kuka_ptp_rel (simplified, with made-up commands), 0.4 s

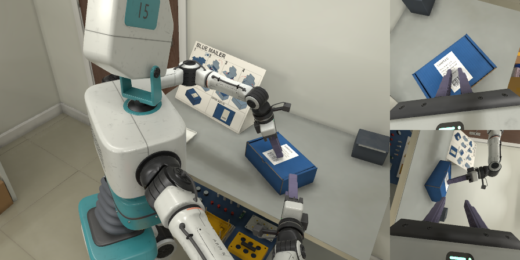R joints 48 88 -82 120 -144 -26 118, 457 -211 161, 63 77 -11, 5 9 99, 60. L joints 82 19 -84 87 66 -74 41, 575 0 94, 37 -20 -91, -48 -88 0, 20. Torso joints 313. Base. Camera -129 -754 951, 34 72 -61, 91 -42 1

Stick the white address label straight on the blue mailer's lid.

R: PTP_REL {A1 0.02, A2 -0.26, A3 0.03, A4 -0.19, A5 -0.05, A6 0.10, A7 0.08}
L: PTP_REL {A1 -1.22, A2 1.60, A3 -0.52, A4 5.82, A5 -2.12, A6 -0.94, A7 4.27}
